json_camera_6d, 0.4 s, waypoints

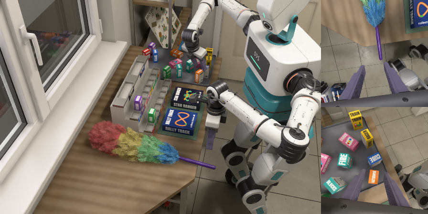R 213 -218 1941, 29 48 83, 72 46 -52, 50. L 199 134 1421, 0 74 68, 25 -65 71, 50. Base. Camera 1255, -1 -74 -67
{"right": {"position": [0.213, -0.218, 1.941], "rotation": [0.630, -0.748, 0.208, 0.720, 0.462, -0.518], "gripper": 0.050}, "left": {"position": [0.199, 0.134, 1.421], "rotation": [-0.967, -0.168, 0.189, 0.253, -0.655, 0.712], "gripper": 0.050}, "base": [0.000, 0.000, 0.000]}

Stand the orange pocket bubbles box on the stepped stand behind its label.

{"right": {"position": [0.212, -0.190, 1.965], "rotation": [0.628, -0.750, 0.209, 0.722, 0.461, -0.516], "gripper": 0.031}, "left": {"position": [0.198, 0.134, 1.421], "rotation": [-0.967, -0.168, 0.190, 0.253, -0.655, 0.712], "gripper": 0.050}, "base": [0.000, 0.000, 0.000]}
